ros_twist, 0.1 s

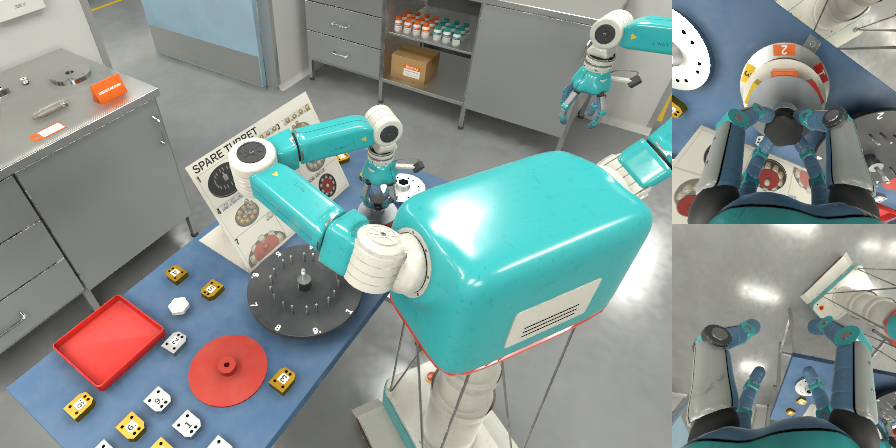R 277 -410 269, 0 0 -100, 0 100 0, 71, tips 0 -42 123, 42 0 123, 0 42 123, -42 0 123. L 339 110 135, 1 0 -100, -96 -27 -1, 32, tips 0 23 122, 23 0 122, 0 -23 122, -23 0 122. Base. Camera -421 544 908, 66 -28 -70, -40 -91 -2

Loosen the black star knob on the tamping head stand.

right_twist: {linear: {x: 0.000, y: 0.000, z: 0.000}, angular: {x: 0.00, y: 0.00, z: 0.00}}
right_gripper: {position: 0.070}
right_thumb: {thumb_x: 0.000, thumb_y: 0.000, thumb_z: 0.000}
right_index: {index_x: 0.000, index_y: 0.000, index_z: 0.000}
right_middle: {middle_x: 0.000, middle_y: 0.000, middle_z: 0.000}
right_ring: {ring_x: 0.000, ring_y: 0.000, ring_z: 0.000}
left_twist: {linear: {x: 0.004, y: 0.002, z: 0.000}, angular: {x: 0.00, y: 0.05, z: 2.12}}
left_gripper: {position: 0.017}
left_thumb: {thumb_x: 0.000, thumb_y: 0.000, thumb_z: 0.000}
left_index: {index_x: 0.000, index_y: 0.000, index_z: 0.000}
left_middle: {middle_x: 0.000, middle_y: 0.000, middle_z: 0.000}
left_ring: {ring_x: 0.000, ring_y: 0.000, ring_z: 0.000}
cmd_vel: {linear: {x: 0.000, y: 0.000}, angular: {z: 0.00}}
